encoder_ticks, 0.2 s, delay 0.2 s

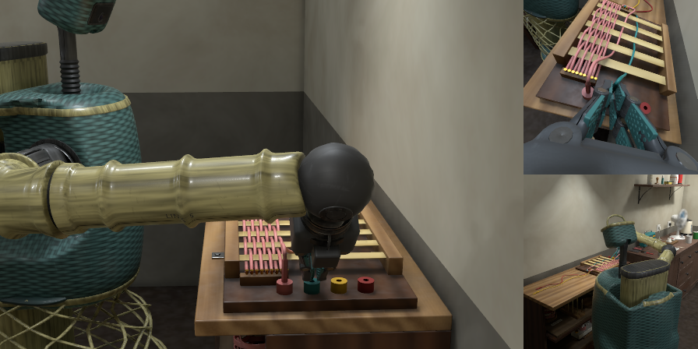R joints 118 62 68 72 -33 -103 -94, 741 -481 74, -24 67 -70, 94 34 1, 8. Torso joints 365. Base. Camera 925 -1334 432, -28 92 -26, 96 29 0
3387,2754,2818,2865,1673,878,974,8,365,0,0,2048

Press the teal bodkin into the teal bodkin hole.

3381,2756,2814,2867,1670,884,966,0,365,0,0,2048
